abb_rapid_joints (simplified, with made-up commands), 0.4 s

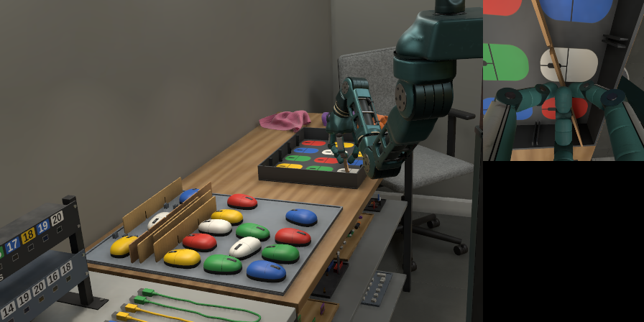R joints 76 40 94 16 -103 157, 223 -484 51, -8 5 -100, -70 71 9, 14, tips 0 -17 152, 13 8 152, 12 -7 135. Torso joints 530. Base. Camera 345 1374 701, 10 -94 -32, -99 -8 -7
MoveAbsJ [75.8,40.5,94.2,16.3,-102.8,157.4], v10, fine, tool0;
g_MoveTo 14.0;
Set_thumb [0.0,-17.0,151.8];
Set_index [13.5,7.8,152.4];
Set_middle [11.5,-6.7,134.9];
Set_torso [530.5];
Set_base [0.0,0.0,0.0];

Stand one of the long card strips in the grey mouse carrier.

MoveAbsJ [75.8,41.2,94.6,16.3,-103.8,157.7], v10, fine, tool0;
g_MoveTo 13.6;
Set_thumb [0.0,-17.2,152.3];
Set_index [13.0,8.1,152.4];
Set_middle [11.3,-6.6,135.0];
